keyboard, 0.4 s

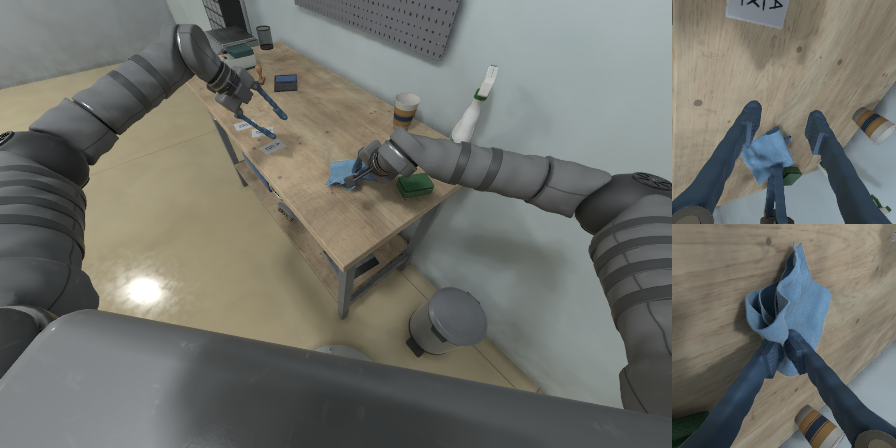R 70 468 525, -25 74 62, -64 -61 47, 2. L -181 383 636, 51 82 26, 54 -54 65, 49. Camera 1416, 0 82 58, 100 0 0

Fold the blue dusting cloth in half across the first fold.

R> d16 f5 s11 i1 j1 x2
